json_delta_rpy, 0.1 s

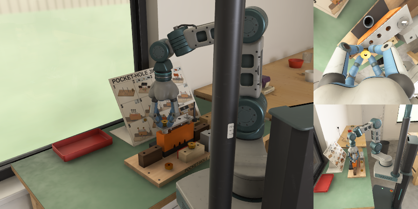R 397 137 142, 0 0 -100, -90 -44 0, 26, tips 0 -23 158, 23 0 157, 0 23 158, -23 0 158. Base. Camera -545 454 609, 89 -27 -37, -31 -95 -4

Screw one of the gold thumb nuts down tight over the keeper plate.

{"arm": {"position": {"x": 0.3, "y": 0.2, "z": 0.0}, "rotation": {"roll": 0.0, "pitch": 0.0, "yaw": -7.4}, "grip": 0.07, "thumb": {"thumb_x": 0.0, "thumb_y": 1.3, "thumb_z": 0.1}, "middle": {"middle_x": 0.0, "middle_y": 1.9, "middle_z": -0.7}, "ring": {"ring_x": -1.2, "ring_y": 0.0, "ring_z": 0.1}}}
